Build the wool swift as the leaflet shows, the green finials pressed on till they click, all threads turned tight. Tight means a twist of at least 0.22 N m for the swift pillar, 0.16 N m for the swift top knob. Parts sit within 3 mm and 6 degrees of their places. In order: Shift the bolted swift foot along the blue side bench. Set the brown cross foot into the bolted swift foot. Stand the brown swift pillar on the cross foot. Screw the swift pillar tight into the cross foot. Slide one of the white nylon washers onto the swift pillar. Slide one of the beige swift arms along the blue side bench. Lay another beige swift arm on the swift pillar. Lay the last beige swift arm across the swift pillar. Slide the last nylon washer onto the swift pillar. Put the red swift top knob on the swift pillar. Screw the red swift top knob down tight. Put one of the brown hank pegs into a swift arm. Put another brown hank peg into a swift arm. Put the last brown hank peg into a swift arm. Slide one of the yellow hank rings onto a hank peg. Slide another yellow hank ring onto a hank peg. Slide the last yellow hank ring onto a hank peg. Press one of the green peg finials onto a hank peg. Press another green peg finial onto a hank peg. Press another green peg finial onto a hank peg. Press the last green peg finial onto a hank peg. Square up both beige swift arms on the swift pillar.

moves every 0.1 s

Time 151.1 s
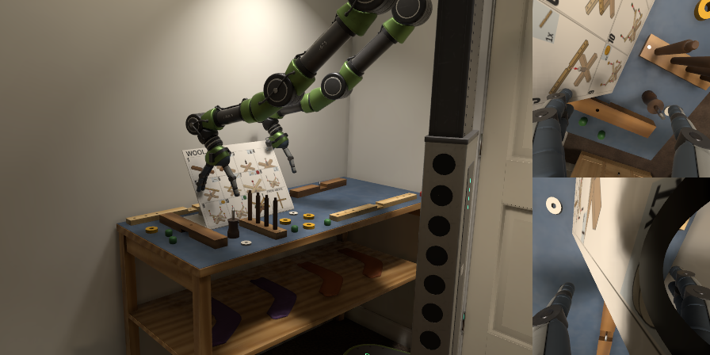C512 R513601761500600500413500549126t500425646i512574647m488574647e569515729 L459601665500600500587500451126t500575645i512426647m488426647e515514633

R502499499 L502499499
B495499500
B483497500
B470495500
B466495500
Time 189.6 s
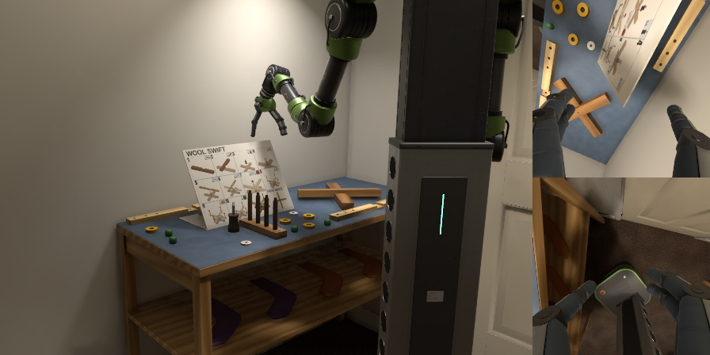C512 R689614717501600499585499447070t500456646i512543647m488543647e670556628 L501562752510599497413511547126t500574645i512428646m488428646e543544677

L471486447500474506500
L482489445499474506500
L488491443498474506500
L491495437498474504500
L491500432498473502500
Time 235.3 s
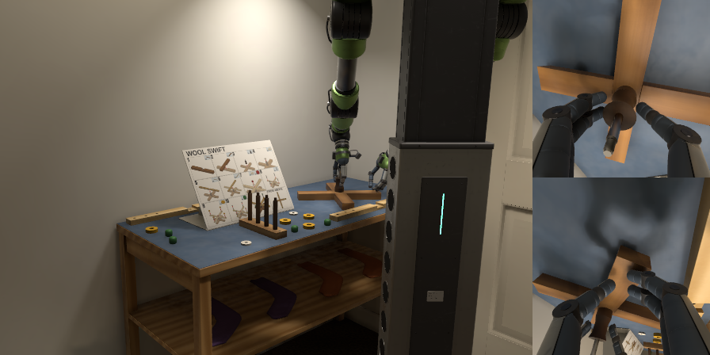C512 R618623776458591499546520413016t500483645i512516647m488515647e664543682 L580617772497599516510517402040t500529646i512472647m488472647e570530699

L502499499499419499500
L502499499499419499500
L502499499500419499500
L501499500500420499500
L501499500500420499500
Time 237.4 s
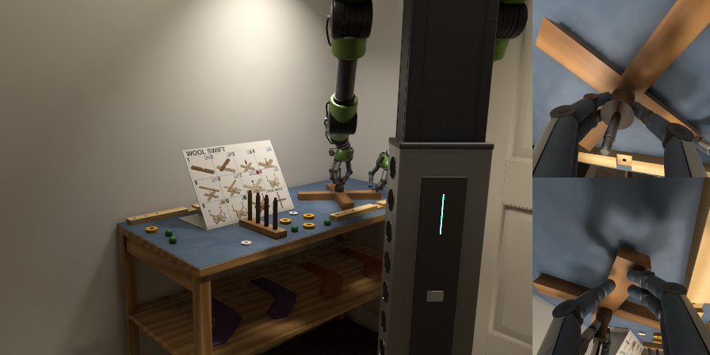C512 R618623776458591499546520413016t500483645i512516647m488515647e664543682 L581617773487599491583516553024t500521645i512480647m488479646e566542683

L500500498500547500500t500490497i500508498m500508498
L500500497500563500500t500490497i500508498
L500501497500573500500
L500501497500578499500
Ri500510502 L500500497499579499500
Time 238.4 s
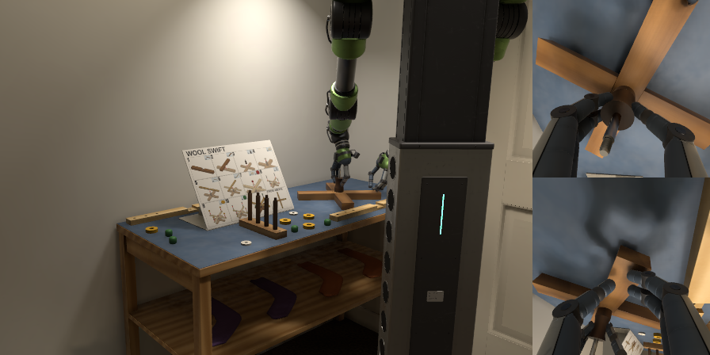C512 R618624776458591499546520413016t500483645i512516646m488515647e664543683 L580618772495599516529517406023t500521645i512481646m488480646e569531698

L498500499499580501500
L498500499499580501500
L498500500499580501500
Ri500509503 L498500500500581502500
Ri500509504 L498500500500581502500
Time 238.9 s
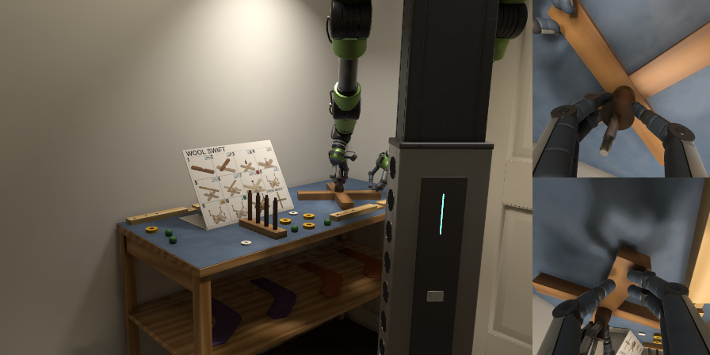C512 R618624776458591499546520413016t500483645i512516646m488515647e664543683 L580618772512599512431517429023t500521645i512481646m488480646e572531697

L499500501500581502500
L499500501500581502500
L500500501501581501500
L500500501501581501500
Ri500509503 L501500501501580501500
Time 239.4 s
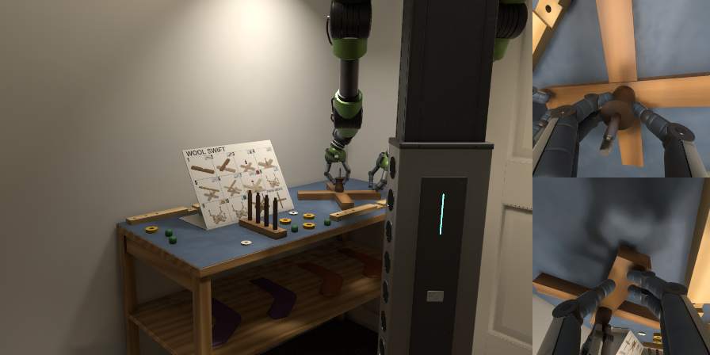C512 R618623776458591499546519413016t500483645i512516647m488515647e664543682 L580618772516599495405517527023t500521645i512481646m488480646e572539687

L501500501501580501500
L502501501501579500500
L502501501502575500500
L502500501502566500500
L501500501503546500500
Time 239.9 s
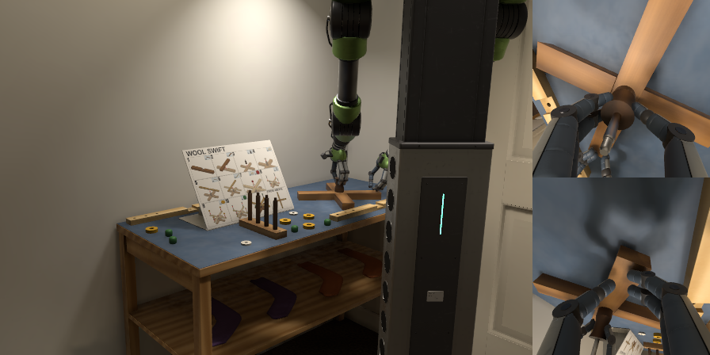C512 R618623776458591499546519413016t500483645i512516647m488515647e664543682 L580618773505599484473517595023t500521645i512481646m488480646e569544681

L501500501502526500500
hold
hold
L500500500
hold
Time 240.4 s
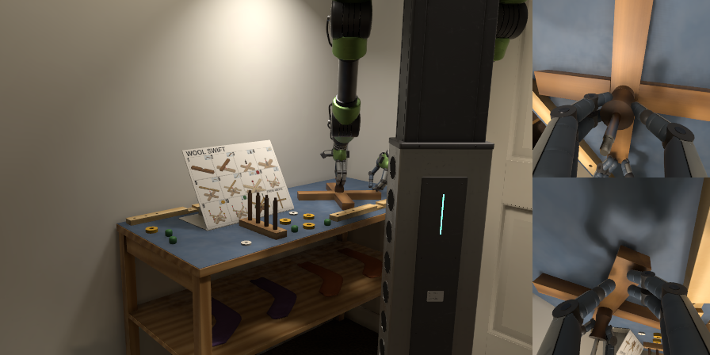C512 R618623776458591499546520413016t500483645i512516647m488515647e664543683 L580618773501599485495515599023t500520645i512480646m488480646e569544680

Lt500493498i500506498m500506498
L500500500500499500500t500498499i500502499m500502499
L500499499500495500500t500501500i500499500m500499500
L499499499500484500500t500502500i500498500m500498500
Ri500509502 L499499499500471500500t500503500i500497500m500497500
L499499498500453500500t500504500i500496500m500496500
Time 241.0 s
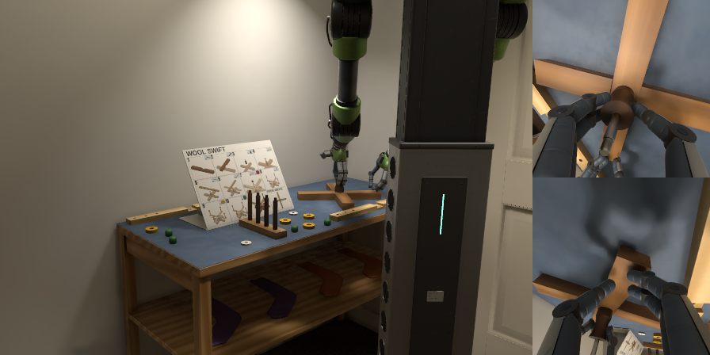C512 R618623776458591498546519413016t500483645i512516647m488515647e664543683 L580618773503599485482516597028t500523645i512478647m488477646e569544680

L499499498500438500500t500507500i500494500m500495500
L498499498501427500500t500505500
L498499499501422501500i500497500
Ri500508503 L498499499501420501500
L498499499500420501500
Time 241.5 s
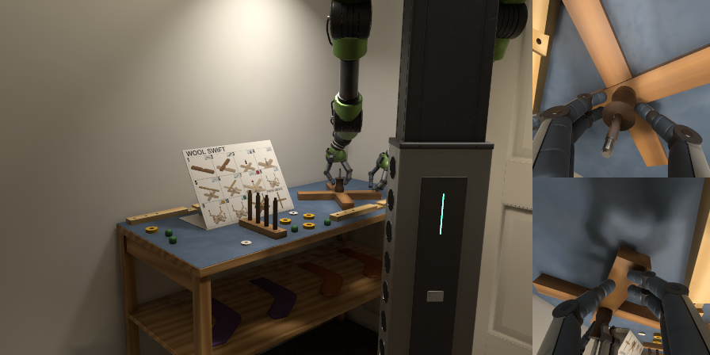C512 R618624776458591498546520413016t500483645i512516646m488515647e664543683 L580618772516599495408517535039t500529645i512472647m488472647e572541685

L498499499500420501500
L499499498500420501500
Ri500508504 L500499497500420501500
L500498497499420501500
L500498497499420501500
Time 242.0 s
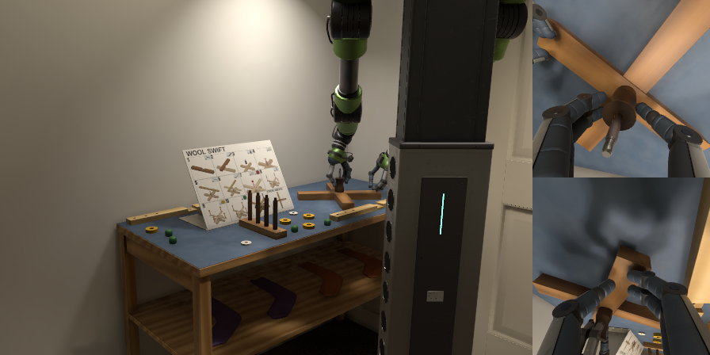C512 R618623776458591499546520413016t500483645i512516647m488515647e664543682 L580618772512599512425517436040t500529645i512472647m488472647e573533695

L501498497499420501500
L501499498499420500500
L501499498499420500500
L501499498499420499500
L501499499499420499500
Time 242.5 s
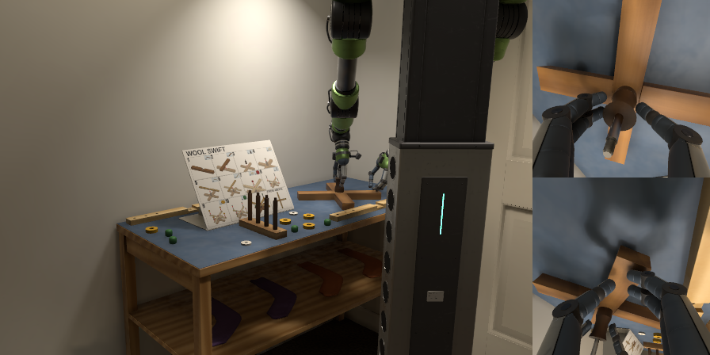C512 R618623776458591498546519413016t500483645i512516647m488515647e664543682 L580618772496599516521517404040t500529645i512472647m488472647e570530699

Ri500508503 L501499499499419499500
L502499499499419499500
L502499500499419499500
L502499500500420499500
L501499500500420499500
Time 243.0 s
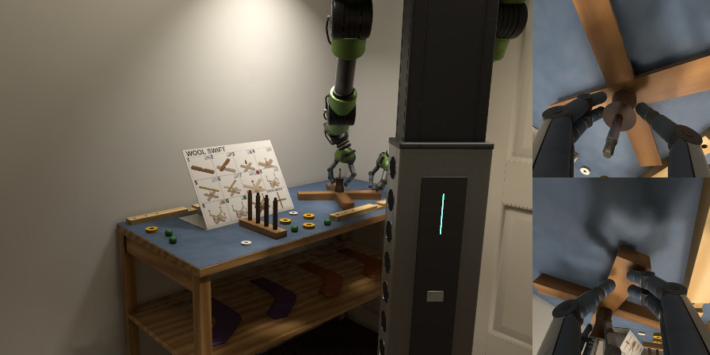C512 R618623776458591498546519413016t500483645i512516647m488515647e664543682 L580618773484599504595517473040t500529645i512472647m488472647e567536693

Ri500508502 L501499500500421499500
L501499500500426499500
L501499501501435499500
Ri500509503 L501499500501454499500
L501499500
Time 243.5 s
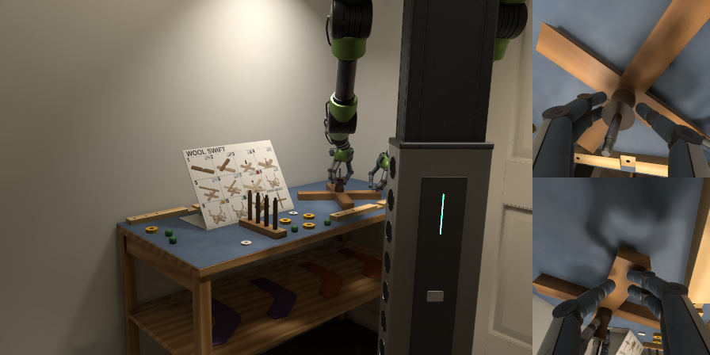C512 R618624776458591498546519413016t500483645i512516646m488515647e664543682 L580618773487599490582516555040t500529645i512472647m488472647e566542684

hold
hold
hold
hold
L500500499500501500500t500497500i500504500m500504500
L500500499500503500500t500489500i500512500m500512500
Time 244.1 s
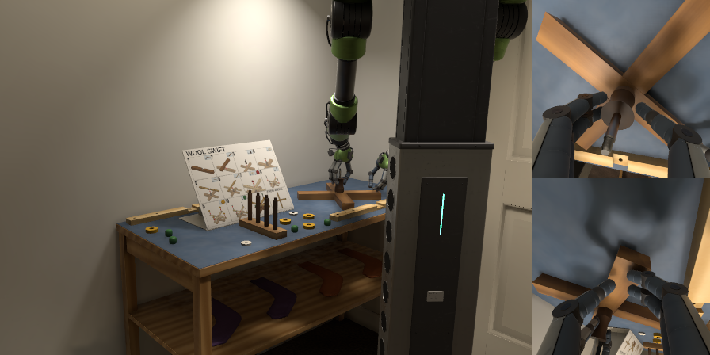C512 R618624776458591498546519413016t500483645i512516646m488515647e664543682 L581618773488599490579516559036t500527645i512474647m488474647e566543683

L500500499500504500500i500512500m500512500
L501499499500507500500t500499500i500501500m500501500
L501500499500516500500t500497499i500502499m500503499
L501501498500530500500t500492497i500505497m500506497
L500501498500548500500t500490496i500508497m500508497
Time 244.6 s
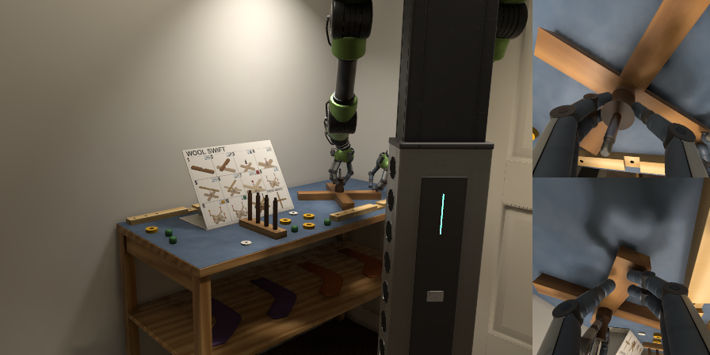C512 R618624776458591498546519413016t500483645i512516646m488515647e664543682 L581618772486599493590516541024t500521645i512480646m488480646e566542684

L500501498500562500500t500491497
L500500497500572500500t500491497i500508498m500507498
L500500497500577499500
Ri500509504 L500500497499579499500
L499500497499580499500i500507498m500507498
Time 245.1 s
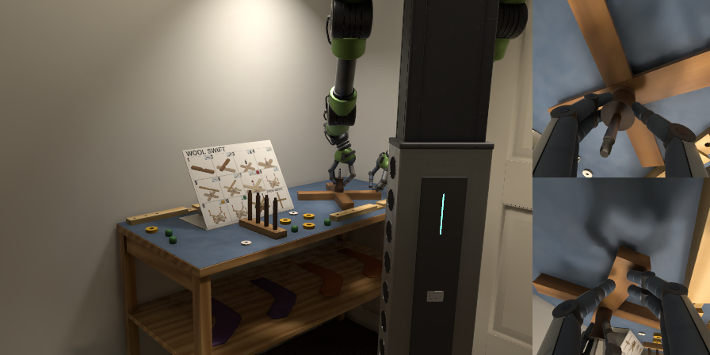C512 R618623776458591499546520413015t500483645i512516647m488515647e664543683 L580618772486599508585517450023t500521644i512481646m488481646e567536692

L499500497499580500500
R500504497 L498500497499580500500
Ri500509503 L498500498499580501500
L498500498499580501500
L498500499499580501500
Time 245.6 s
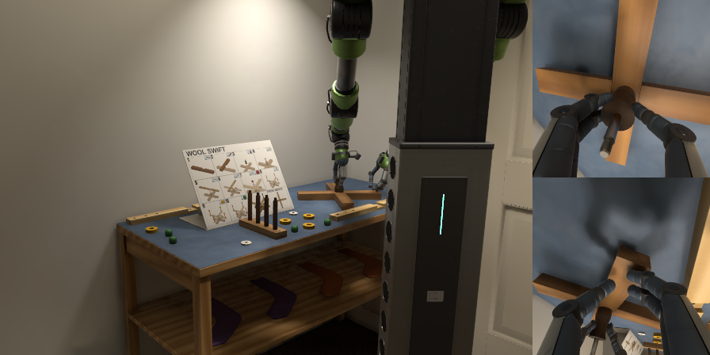C512 R618623776458591499546520413015t500483645i512516647m488515647e664543683 L580618772499599517508517402023t500521644i512481646m488481646e570530699

L498500499499580501500
L498500500499580501500
L498500500499581502500
L498500500500581502500
L498500501500581502500
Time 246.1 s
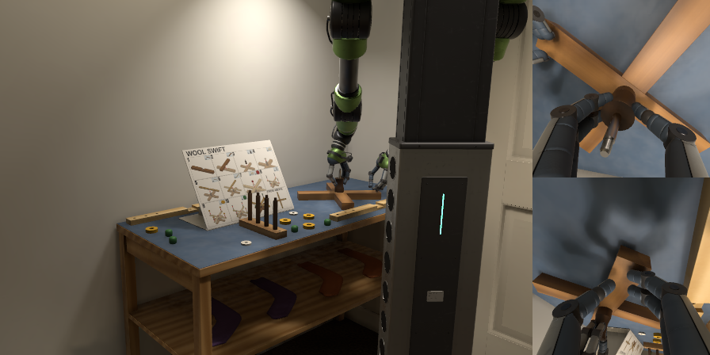C512 R618623776458591498546519413016t500483645i512516647m488515647e664543683 L580618772515599508412517455023t500521644i512481646m488481646e573533696

L499500501501580502500
Ri500509502 L499500501501580501500
L500500501501581501500
L500500501501581501500
L501500502502581501500
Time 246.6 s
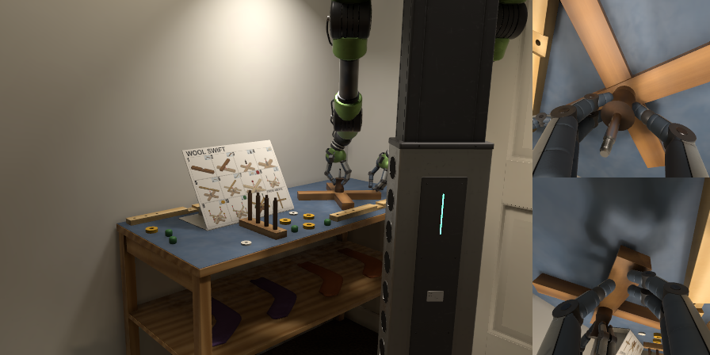C512 R618624776458591498546519413016t500483645i512517646m488515647e664543683 L580618772514599490418517555023t500521644i512481646m488481646e572540686

Ri500508503 L501500501502579500500
L502500501502574500500
L502500501502565500500
L501500501502546500500
L500500501502526500500
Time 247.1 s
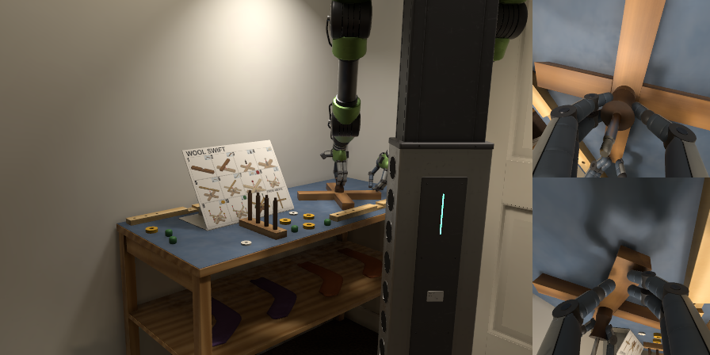C512 R618624776458591498546519413016t500483645i512516646m488515647e664543683 L580618773502599484489516598023t500521644i512481646m488481646e569544680

Lt500492498i500506499m500506499
Lt500494499i500504499m500504499
Li500505499m500505499
Ri500508504 L500500500t500493498i500507498m500507498
Lt500494498i500506498m500506498
L500500500500499500500t500498499i500502499m500502499
L500499500500496500500t500501500i500499500m500499500
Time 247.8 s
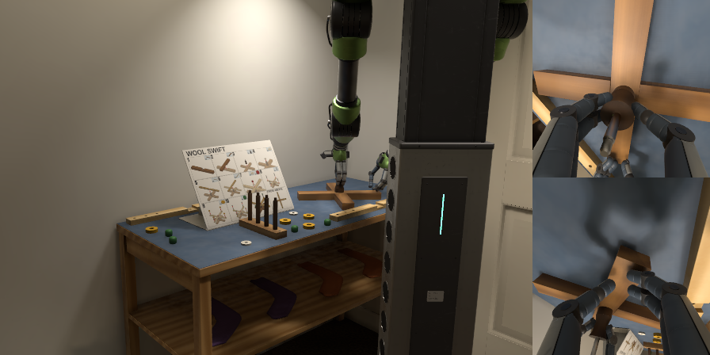C512 R618623776458591499546520413015t500483645i512516647m488515647e664543683 L580618773501599485495515599024t500521645i512480646m488480646e569544680

L499499499500485500500t500502500i500498500m500498500
L499499499500472500500t500504500i500497500m500497500
L499499499500454500500t500505500i500496500m500496500
L499499498500440500500t500506500i500494500m500494500
L498499499501430500500m500496500
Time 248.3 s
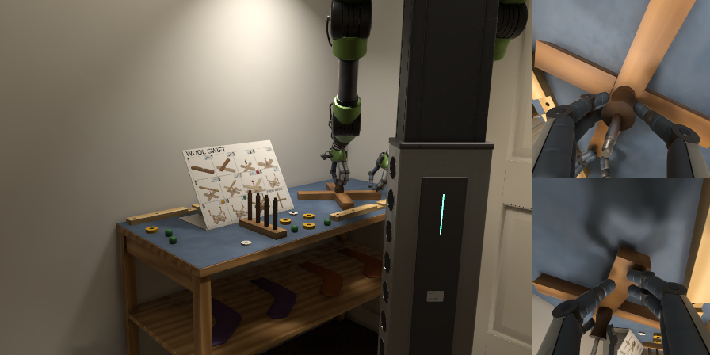C512 R618623776458591498546519413016t500483645i512516647m488515647e664543683 L580618772508599485456516588035t500526645i512475647m488475646e570544681

Ri500508502 L498499499501425501500t500502501
L498499499501423501500t500501501m500499500
L499499499500423501500
L499499499500423501500
Ri500508503 L499499498500423501500
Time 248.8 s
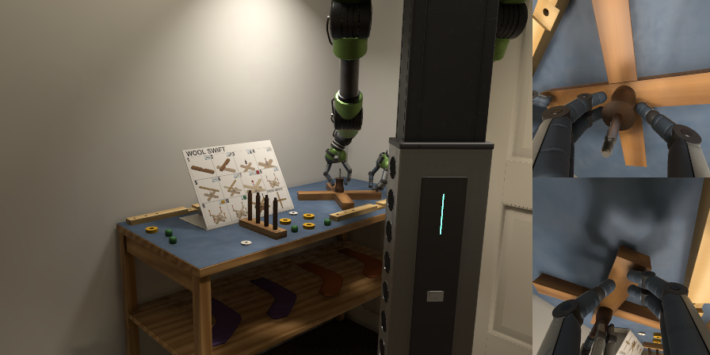C512 R618624776458591498546519413016t500483645i512516646m488515647e664543683 L580618772517599499402517510040t500529646i512472647m488472647e573538688

L499499498500423501500
L499499497499423501500
L500499497499423501500
L501498497499423501500
L501498498499423500500
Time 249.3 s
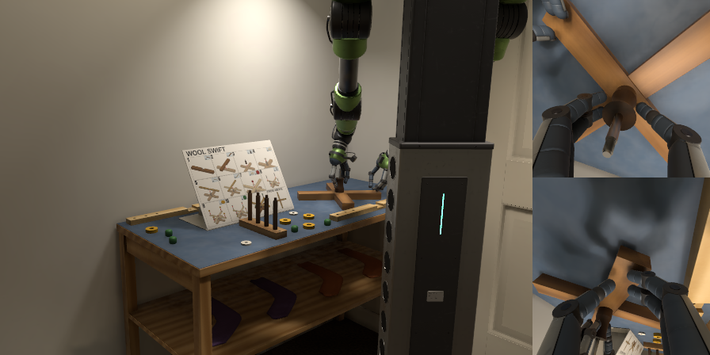C512 R618623776458591498546519413016t500483645i512516646m488515647e664543683 L580618772509599514442517421040t500529646i512472647m488472647e573531698

L501498498499423500500
L501499498499423500500
L501499498499423500500
L501499499499423499500
L501499499499423499500
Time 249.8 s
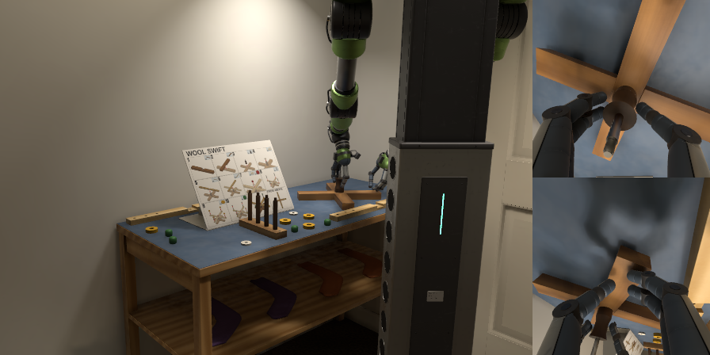C512 R618623776458591498546519413016t500483645i512516646m488515647e664543683 L580618772493599515538517409040t500529646i512472647m488472647e569530699

L502499499499423499500
L502499500500423499500
L502499500500423499500
L501499500500423499500
L501499500500423499500
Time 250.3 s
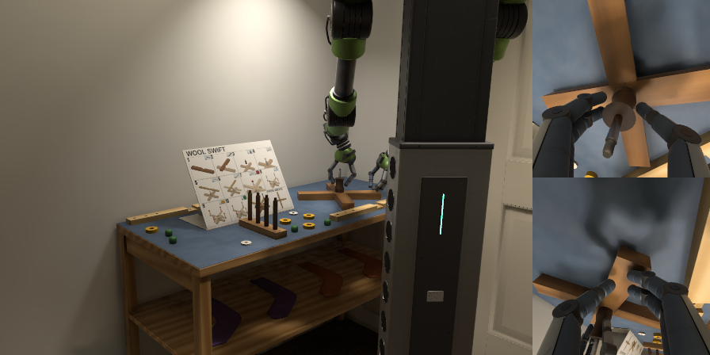C512 R618624776458591498546519413016t500483645i512516646m488515647e664543683 L580618772484599502598517486040t500529646i512472647m488472647e566537690

L500499500500423499500
L500499501501423499500
L500500501501424499500
L500500501501429500500
L501499501502437500500
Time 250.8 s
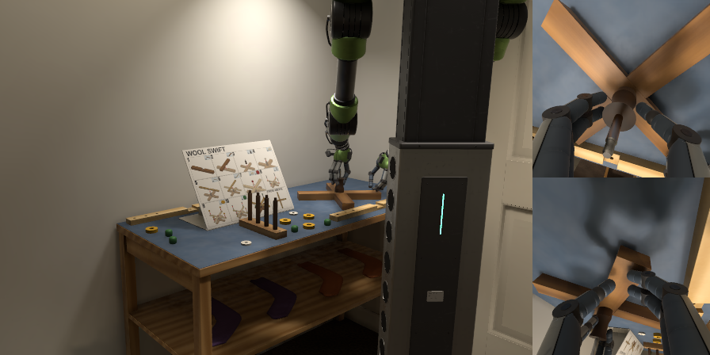C512 R618624776458591498546519413016t500483645i512516646m488515647e664543683 L580618772490599487563517576040t500529646i512472647m488472647e567543682

L501499501502456500500
Ri500507504
hold
hold
hold
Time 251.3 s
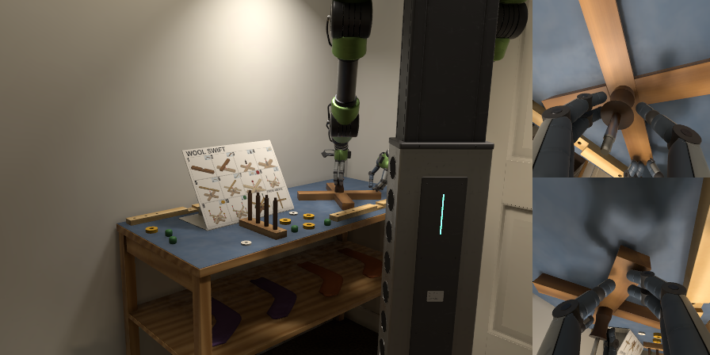C512 R618623776458591498546519413015t500483645i512516647m488515647e664543683 L580618773496599486530515594040t500529646i512472647m488472647e568544680

Ri500508503
Lt500495500i500504500m500504500
Ri500508502 L500500500500501500500t500487500i500512500m500512500
L500500500500503500500i500512500
L500499500500504500500t500496498i500503499m500503499
L500499499500507500500t500487494i500509496m500511496
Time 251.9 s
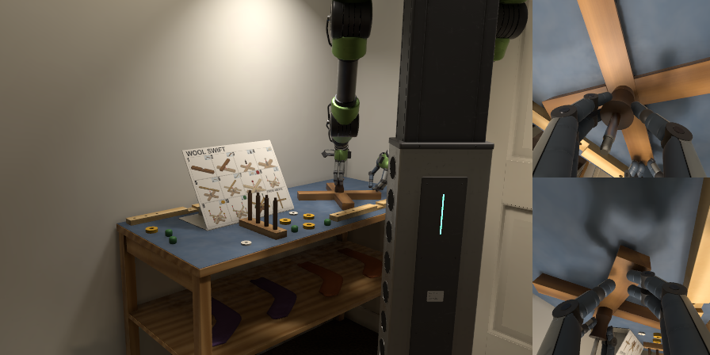C512 R618623776458591498546519413015t500483645i512516647m488515647e664543683 L580618773495599486532515594025t500521646i512479647m488479647e568544680

L500500499500516500500t500475487i500519492m500520492
L501499499500530500500t500469483i500524489m500525489
L501499498499548500500i500524490m500525489
L502498497499563500500t500470484i500524490m500526489
L502498497500574499500
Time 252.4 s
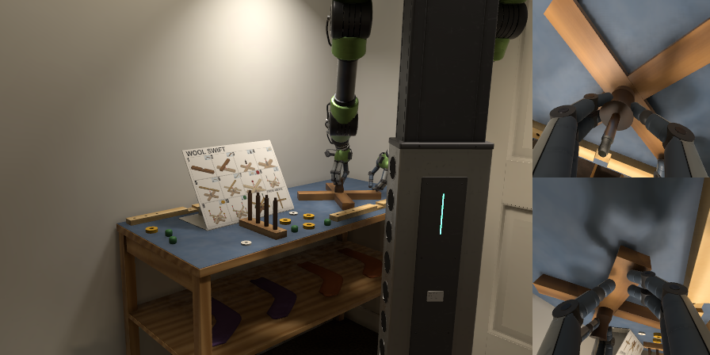C512 R618623776458591498546519413016t500483645i512516647m488515647e664543683 L580618773490599487561516577021t500519644i512481646m488480646e567543682

L501498498500579499500
L501498498500581499500
L500498498500582499500
L499498498499582499500
L499498498499581499500
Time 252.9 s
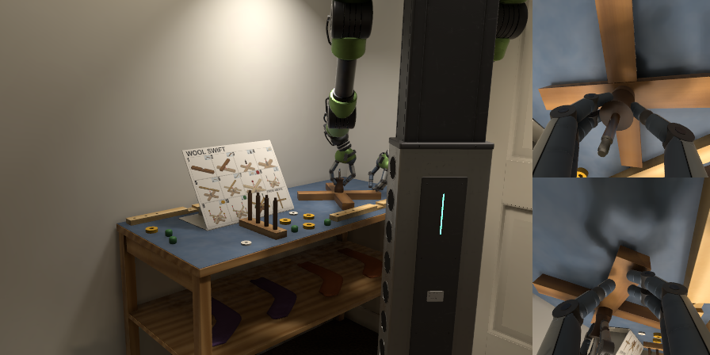C512 R618624776458591498546519413015t500483645i512516646m488515647e664543683 L581618772484599504595517475021t500519644i512481646m488480646e567537691

L499499497499575499500
L499499497499568500500
L499499497499556500500
L499498498499546500500
Ri500509503 L499498498499538500500
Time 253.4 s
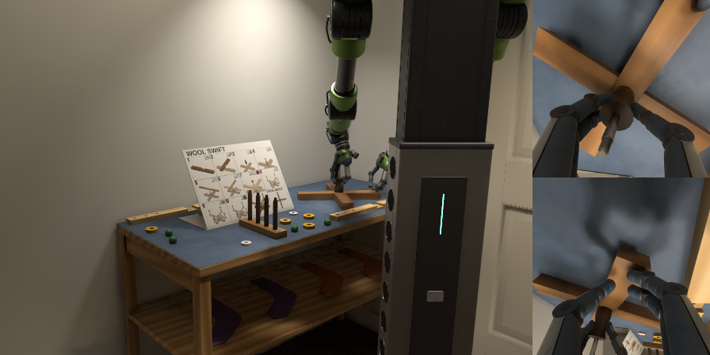C512 R618624776458591498546519413015t500483645i512516646m488515647e664543683 L580618772492599514547516413021t500518644i512481646m488480646e569531698

L499498499499535501500
L499498499499533501500
L499498499500533501500
L499498499500532500500
L499498499500532500500
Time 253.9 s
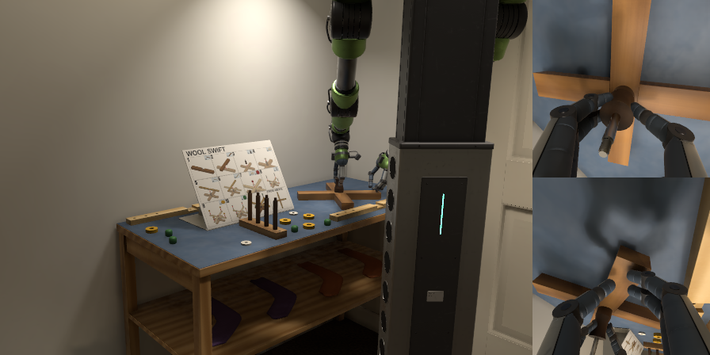C512 R618623776458591498546519413016t500483645i512516646m488515647e664543683 L580618772500599516499516401021t500519644i512481646m488480646e570529700

L499499499500532500500
L499498499500533501500
L499498499500533501500
L500498499500532501500
L500499500500532500500
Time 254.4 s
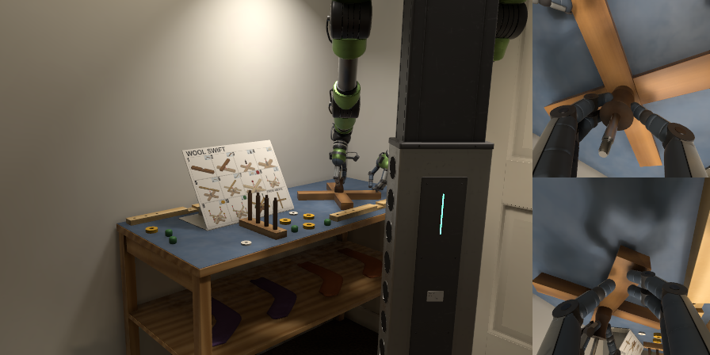C512 R618623776458591498546519413015t500483645i512516646m488515647e664543683 L580618772506599515461516409021t500519644i512481646m488480646e572530699

L499499500500532500500
L499499499500533500500
L499498499500531501500t500471485i500525489m500526488
L500498499500523501500
hold
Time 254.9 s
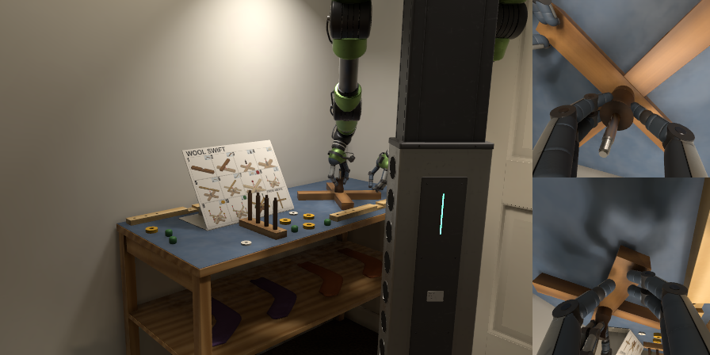C512 R618623776458591498546519413016t500483645i512516646m488515647e664543683 L579618772511599511425515436021t500519644i512481646m488480646e573532696

hold
hold
hold
hold
hold
hold
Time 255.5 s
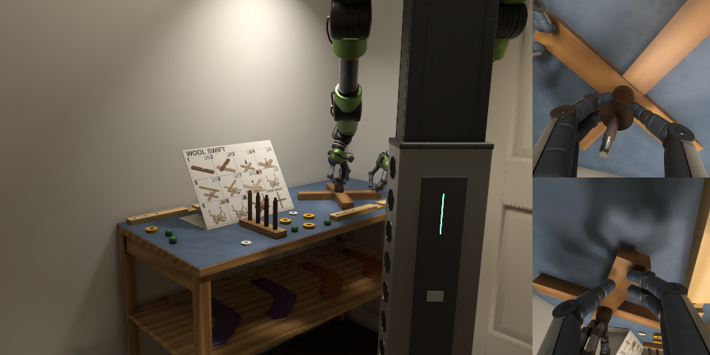C512 R618623776458591498546519413016t500483645i512516646m488515647e664543682 L579618772511599510422515440021t500519644i512481646m488480646e573532696

hold
L501497499
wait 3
L500497499500510500500
L500497499500520500500
L500497500500528500500
L500497500500531500500
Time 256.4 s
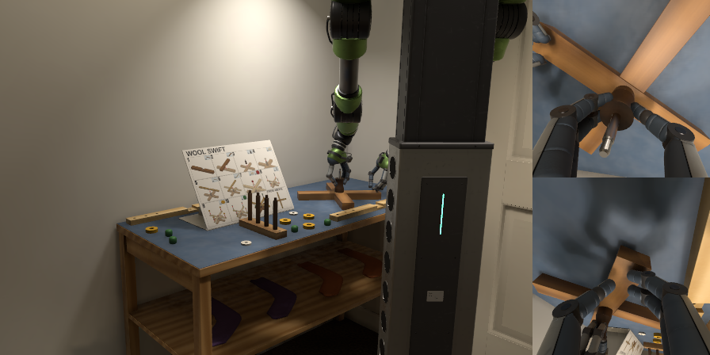C512 R618623776458591498546519413016t500483645i512516647m488515647e664543682 L580618772513599508414515452021t500519644i512481646m488480646e573534694

L500497500500532500500
L500497500500531500500
L500497500500524500500
R500499499500500500500 L500499499500500500500t500471486m500526488
hold
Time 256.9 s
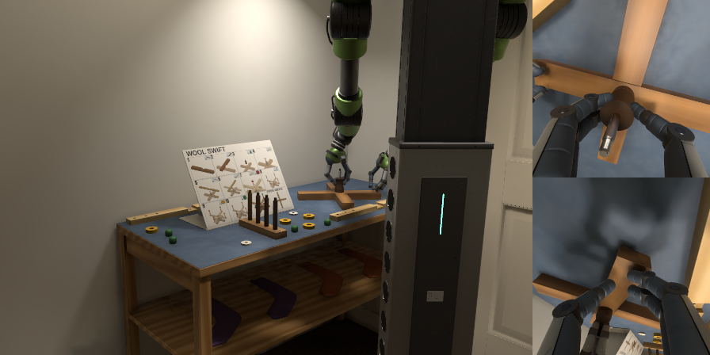C512 R618623776458591498546519413016t500483645i512516647m488515647e664543682 L579618772515599503403515482021t500519644i512481646m488480646e573536692

hold
hold
Ri500506502
Ri500505502
L501498499500504500500
